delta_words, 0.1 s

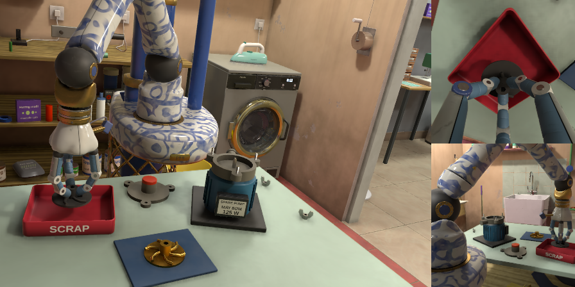R -236 419 735, -1 100 0, 52 0 -85, 12, tips 0 -15 145, 12 7 145, -13 7 145. Base. Camera 486, 5 35 93, 99 -14 0

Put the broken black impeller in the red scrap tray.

R right 1 down 18 away 1 open 6t500525484i470483475m530481474 B500500500
